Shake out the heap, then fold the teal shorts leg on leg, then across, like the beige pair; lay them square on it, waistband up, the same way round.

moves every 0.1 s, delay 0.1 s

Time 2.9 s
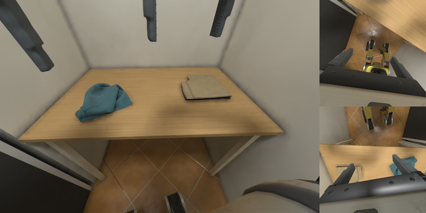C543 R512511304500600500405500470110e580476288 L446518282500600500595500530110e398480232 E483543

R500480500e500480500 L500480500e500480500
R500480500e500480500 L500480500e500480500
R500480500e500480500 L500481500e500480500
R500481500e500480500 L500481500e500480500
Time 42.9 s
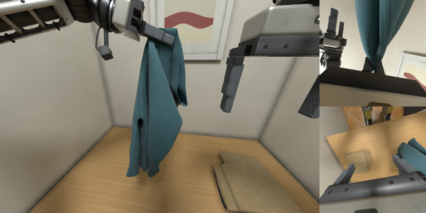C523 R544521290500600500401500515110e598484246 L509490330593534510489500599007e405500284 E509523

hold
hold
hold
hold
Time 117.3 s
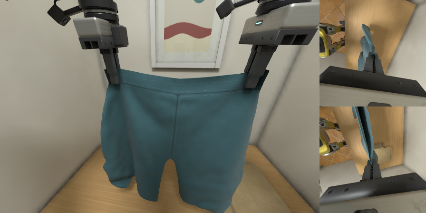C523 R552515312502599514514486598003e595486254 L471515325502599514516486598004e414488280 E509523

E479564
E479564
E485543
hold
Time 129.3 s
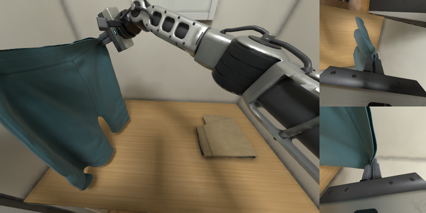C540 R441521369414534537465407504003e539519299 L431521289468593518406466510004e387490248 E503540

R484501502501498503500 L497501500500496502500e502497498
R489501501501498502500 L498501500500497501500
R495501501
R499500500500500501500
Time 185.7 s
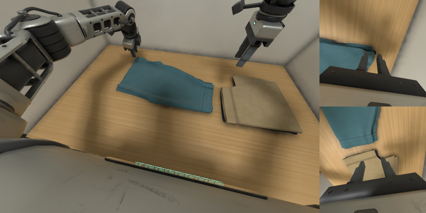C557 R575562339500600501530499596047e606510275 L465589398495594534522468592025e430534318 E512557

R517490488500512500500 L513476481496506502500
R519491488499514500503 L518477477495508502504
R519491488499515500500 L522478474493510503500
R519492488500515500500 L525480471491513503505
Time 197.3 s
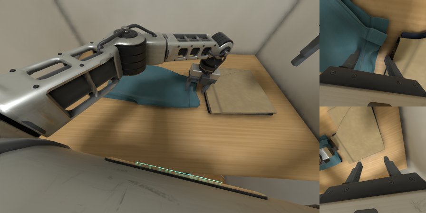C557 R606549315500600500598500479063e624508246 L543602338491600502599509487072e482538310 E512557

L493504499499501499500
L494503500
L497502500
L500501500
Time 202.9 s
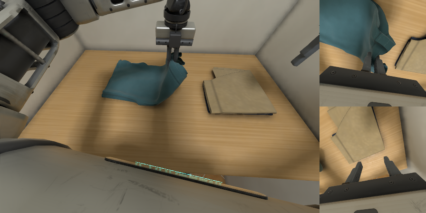C557 R606549315500600500598500479063e624508246 L510565339500600500600500495010e443521319 E512557

L475488501
L477489501
L482492501
L488495501
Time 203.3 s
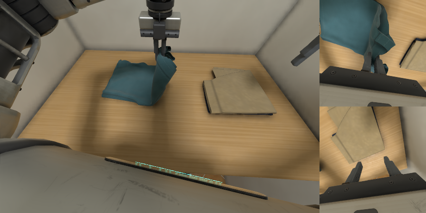C557 R606549315500600500598500479063e624508246 L500560340500600500600500495010e433519318 E512557

L493498500
hold
hold
hold
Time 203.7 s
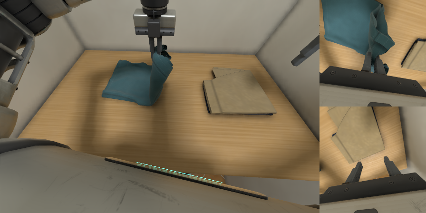C557 R606549315500600500598500479063e624508246 L497560340500600500600500495010e430519317 E512557

hold
hold
hold
hold
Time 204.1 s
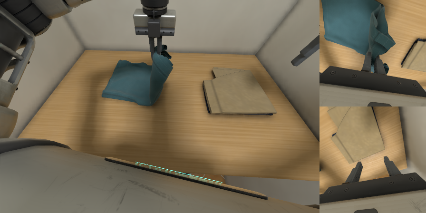C557 R606549315500600500598500479063e624508246 L497560340500600500600500495010e430519317 E512557

hold
hold
hold
hold
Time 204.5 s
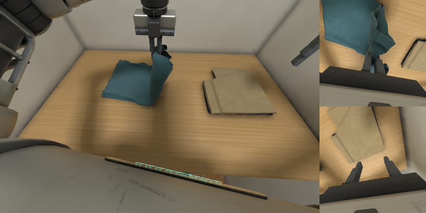C557 R606549315500600500598500479063e624508246 L497560340500600500600500495010e430519317 E512557

L495498501
L488496501
L481495501
L476495501500499500500
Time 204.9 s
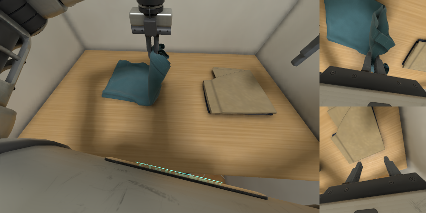C557 R606550315500600500598500479063e624508246 L495559340499600500600501495010e428518317 E512557

L472496501
L470497502
L470498502499499500500
L470499501
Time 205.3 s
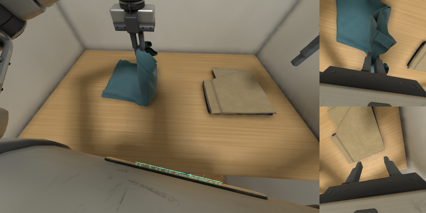C557 R606549315500600500598500479063e624508246 L481557341500600500600500496010e418519314 E512557

L470500501
L470501501500499499500
L470505502
L470509501500499498500
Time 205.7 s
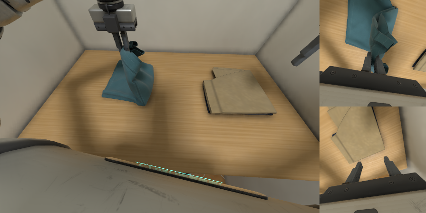C557 R606550315500600500598500479063e624508246 L470557342501600500600499498010e408520308 E512557

L471512501500498497500
L472515501500498497500
L473517502500499498500
L474518501500499498500
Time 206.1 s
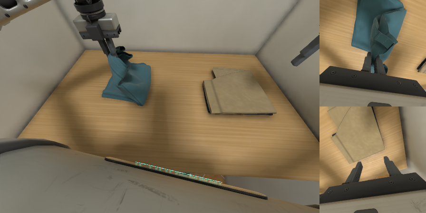C557 R606549315500600500598500479063e624508246 L455564342505600500600495500010e397524301 E512557

L476519501
L478519501
L479521501
L480523501
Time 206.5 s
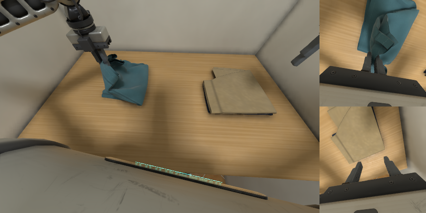C557 R606549315500600500598500479063e624508246 L445572343507600500600493501010e390528294 E512557

L481526501
L483527501
L484528500
L486527500e495502493
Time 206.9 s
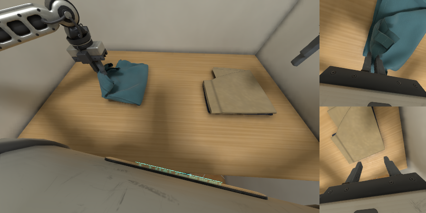C557 R606549315500600500598500479063e624508246 L438582343507600500600493501010e387531289 E512557

L489525501
L491523501
L493519500
L495513500
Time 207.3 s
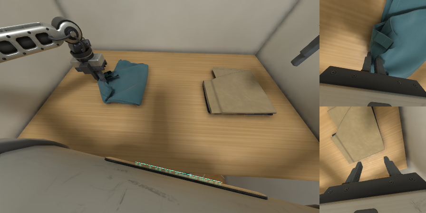C557 R606549315500600500598500479063e624508246 L433594343506600500600494501010e385532286 E512557

L498507500
hold
hold
L500500500500500499500
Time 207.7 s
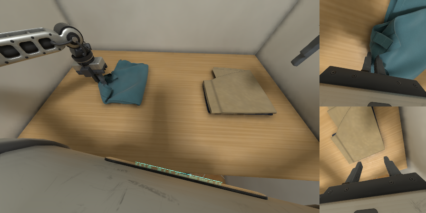C557 R606549315500600500598500479063e624508246 L431597343506600500600494501010e385533286 E512557

hold
hold
hold
hold
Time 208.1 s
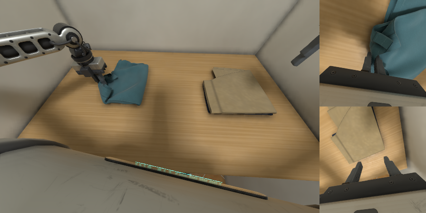C557 R606549315500600500598500479063e624508246 L431597343507600500600493501010e384533286 E512557

L501500500
hold
L501500501
hold
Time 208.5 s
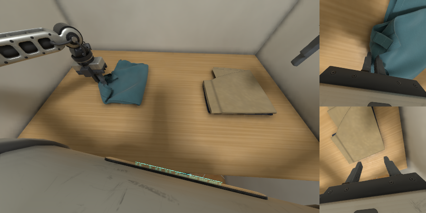C557 R606549315500600500598500479063e624508246 L431597343507600500600493501010e385533286 E512557

hold
hold
hold
hold
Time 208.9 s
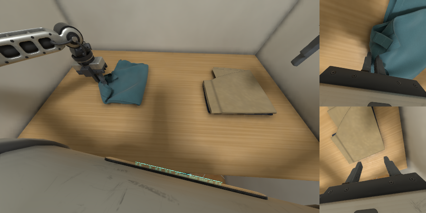C557 R606549315500600500598500479063e624508246 L432597343507600500600493501010e385533286 E512557

hold
hold
L498501500500500503512
L496501500500500506528
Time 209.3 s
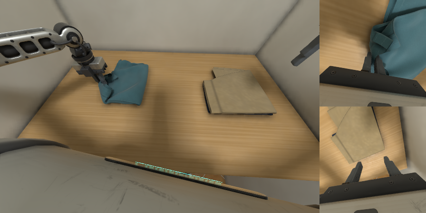C557 R606549315500600500598500479063e624508246 L432597343507600500600493501010e385533286 E512557

L494500500500500508500
L492499499500500509500
L490499499500500510500
L488500500500500510500
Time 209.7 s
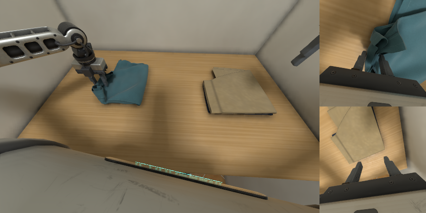C557 R606549315500600500598500479063e624508246 L428597343494600500600506501038e386533288 E512557

L486500501500500509500
L484500502500500509503
L484501501500500509500
L485502501500500509500
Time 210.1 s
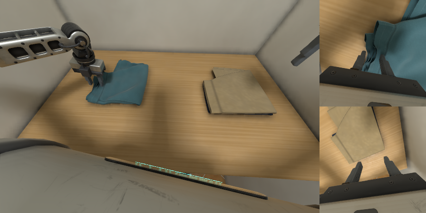C557 R606549315500600500598500479063e624508246 L422597344480598500598520501041e387533289 E512557

L485502501500500508500
L485501501500500507500
L485501500500500507500
L486499500500500507500
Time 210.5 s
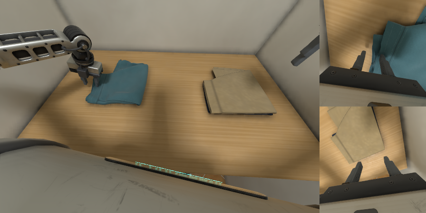C557 R606549315500600500598500479063e624508246 L415598344469595500595531501041e387533289 E512557

L489491500500500506500
L493482501500500505500
L499472501
L506465500
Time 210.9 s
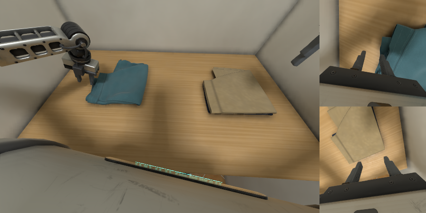C557 R606549315500600500598500479063e624508246 L411593344461592500592539501041e387532289 E512557

L512463499500500498500
L517467499499500494500
L518475499499500492500
L516483500500500492500
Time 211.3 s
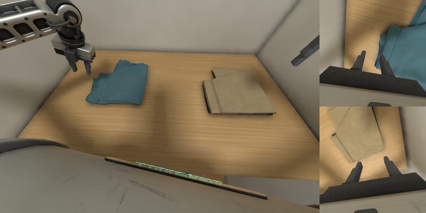C557 R606549315500600500598500479063e624508246 L417578344467594500594533501041e387529290 E512557

L509491500500500495500
L503497500
hold
hold
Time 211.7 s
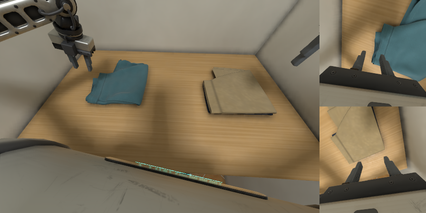C557 R606549315500600500598500479063e624508246 L420574344472596500596528501041e388528290 E512557

L501500501 B500500501
R499500501 L502500501 B500500503
R498500503500499500500 L503501502500501500500 B500500507
R496500505e499500502 L504501503e502496503 B500500511
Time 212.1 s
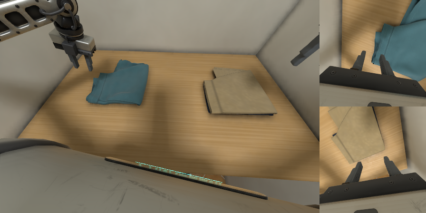C557 R606549315500600500598500479063e624508246 L421574344472596500596528501041e388528291 E512557

R495500505500498500500e497497506 L506500504500501500500 B500500514
R495500505e497497506 L508499505500502500500 B500500516
R496500505500499500500 L511500507500503500500 B500500518
R496500504500499500500 L513500508500503500500 B500500520
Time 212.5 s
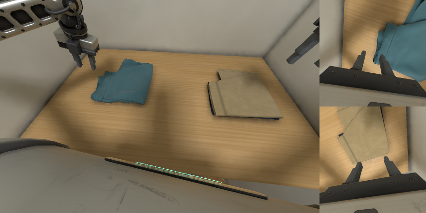C557 R604549317500600500598500481063e623507247 L424574346472596500596528498041e390527294 E512557

R496500503 L515500508500503500500 B500500521
R497500503500499500500 L516500509500504500500 B500500522
L517500509500504500500 B500500521
L518500509500504500500 B500500520
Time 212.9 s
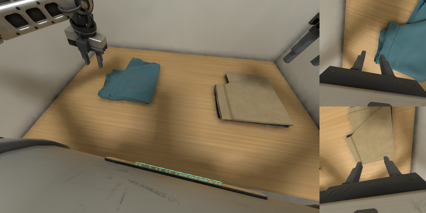C557 R602549319500600500599500483063e622506249 L431574350472596502596528492041e395527299 E512557

R501500498 L518500509501504500500 B500500518
R502500497500501500500 L517500508501504500500 B500500516
R503500497 L516500507500504500500 B500500513
R504500497500501500500 L514500506500503500500 B500500510
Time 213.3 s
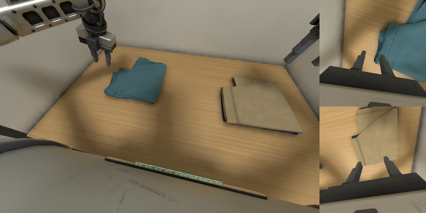C557 R603549318500600500598500482063e622506249 L439574353472596504595528487041e400527303 E512557

R505500495500501500500 L511500505500502500500 B500500507
R505500494500502500500 L509500504500502500500
R505500495 L508500503
R504500496500501500500 L506500503500501500500
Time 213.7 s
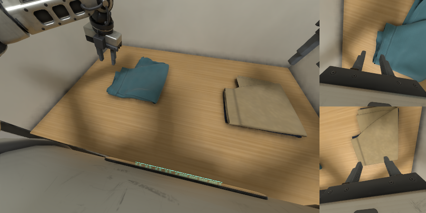C557 R605549316500600500598500480063e623507248 L443574356472596505595528484041e404527306 E512557

R502500497 L504500502
R501500498 L502500501500501499500
hold
L500500500500500500500
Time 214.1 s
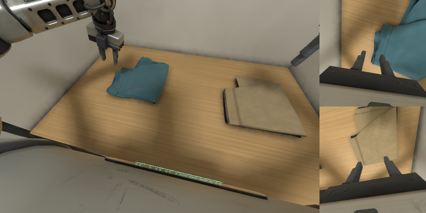C557 R606550315500600500598500479063e624508246 L445574356473596505595527482041e405527307 E512557

hold
hold
R493500502 L501497501500500499500
R484500505 L501493502500500499503
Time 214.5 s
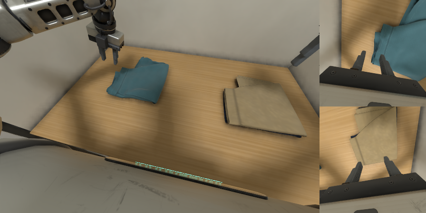C557 R606550315500600500598500479063e624508246 L445574356473596505595528482041e405526307 E512557

R474501508500501500500 L501489503500500498500
R467502511500501500503 L502486503499500498500
R462502513500501500500 L502485504499500498503e504489502
R459503514 L503484504500500497505e502485500
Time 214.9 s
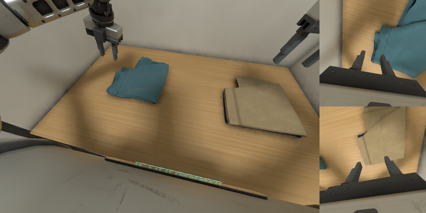C557 R593550319500600500598500478066e621506252 L446569358476597504595525482047e406525307 E512557

R458504514500501500500 L503484504500500497500
R457504515e481491526 L502486504
R457505515e479491526 L502488504500500499500
R458505515500500501503e478494526 L502489503500500498504
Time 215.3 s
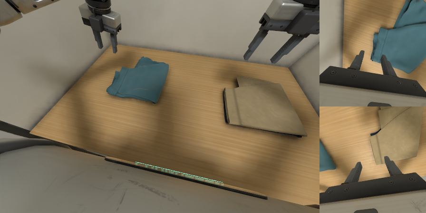C557 R575552325501600500597499477066e614503263 L447562359479598504596522482049e407520308 E512557

R458506515500500502500 L502490503e502492500
R457507515 L502491503499500499500e504490501
R457508516501500502500 L503491503e505491501
R457509516501500503500 L502492502500500499504
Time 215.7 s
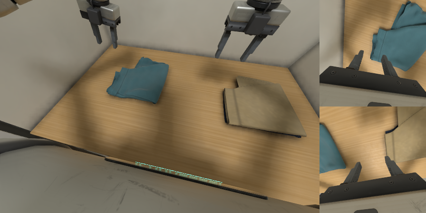C557 R556555332499600500597501477069e603501274 L448558361481598503596519482053e408517308 E512557

R457510516501500503500 L502492502
R457511516501500503503 L502493502500500499500
R458512516501500504500 L502493503
R460514515501500504500 L502492503500500499504e504492501
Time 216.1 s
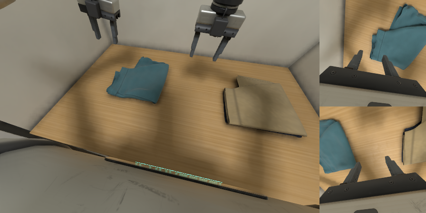C557 R537559339494600501597506477072e590503284 L449555362482598503597518482057e410514308 E512557

R461515514502500503500 L502492503e503492500
R462516514502500503500 L501492503500500500504e504491500
R463519514501500504500 L500491504e505493501
R465522513501500504500 L501491504500500500504
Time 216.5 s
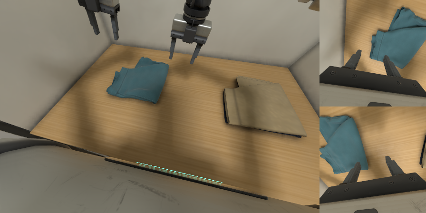C557 R522565345490599502597510477072e577508292 L449552363483598503597517482065e411511309 E512557

R469525512501500503500 L501492504
R473524510501500503500 L501493504e505493501
R479520508501500503500 L501494504
R486514506501500502500 L501496502
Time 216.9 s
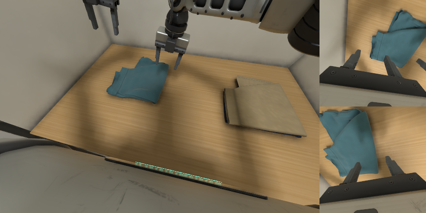C557 R506577350484599503596516477072e565515296 L450548365483599503597517482069e413509309 E512557

R493507503 L500498501
hold
R500500500
hold
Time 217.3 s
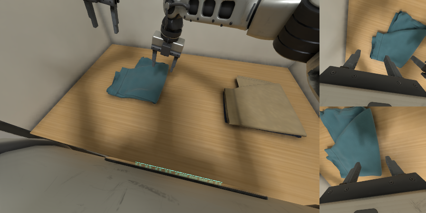C557 R503579351483599504596517477072e562518297 L450547365483599503597517482069e414508309 E512557

R500501500
R500504500
R500508500
R499513500
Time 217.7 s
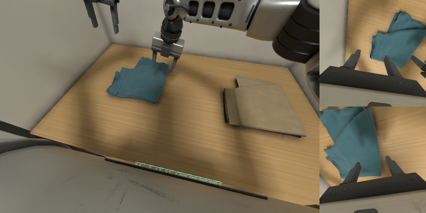C557 R504581351483599504596517477072e562519297 L450547365483598503597517482069e414508309 E512557

R499517500
R499520500
R499522500
R499523499
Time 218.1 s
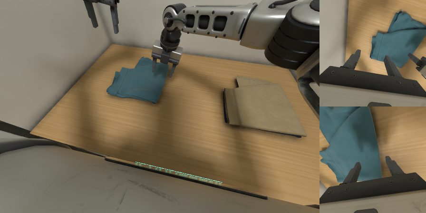C557 R503588351483599504596517477072e561522297 L450547365483598503597517482069e414508309 E512557

R499522500500500499500
R499521500
R499519500500500500503
R500515500
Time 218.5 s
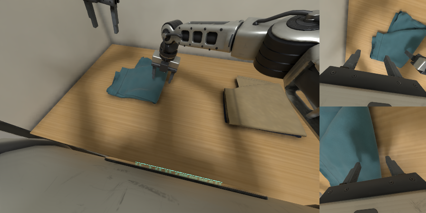C557 R503597351484599503596516477072e560528298 L450547365483599503597517482069e414508309 E512557

R500510500
hold
R500501500
hold
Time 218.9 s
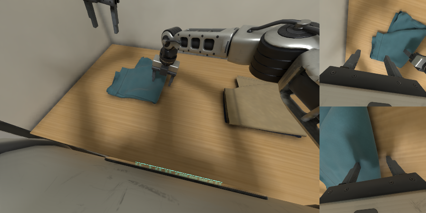C557 R503602351484599503596517477075e559530298 L450547365483599503597517482069e414508309 E512557

hold
R500501500
R499502499501501499500
R499503499
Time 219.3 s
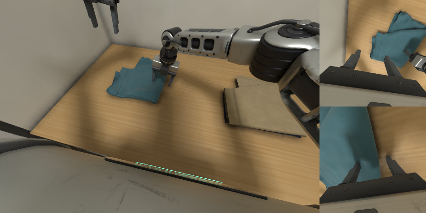C557 R503602351484599504596516477075e559530298 L450547365483599503597517482069e414508309 E512557

R499503500500500499500
R500504500
R500504500
hold
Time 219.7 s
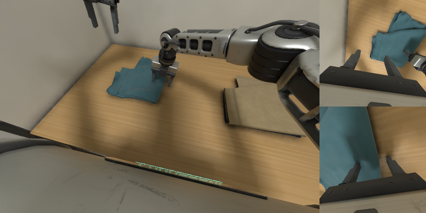C557 R502603351486599504596515477075e558531298 L450547365483598503597517482069e414508310 E512557

hold
R499504501500500501493
R497504501500500502500
R496503501501500503493
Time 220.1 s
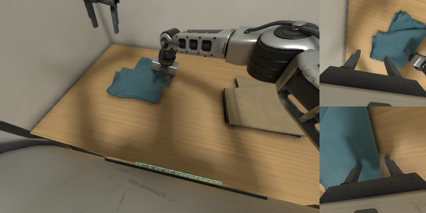C557 R502603351486599504596515476068e558531298 L450547365483598503597517482069e414508310 E512557

R495503501501500504500
R495503501501500504493
R493503501501499504500
R494503501501499504493
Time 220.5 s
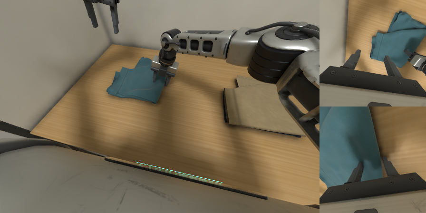C557 R501603352482598505595519477055e559531298 L450547365483598503597517482069e414508310 E512557

R493503501501500505500
R494503501501500504490
R493503501501500503490
R495501502501500502494
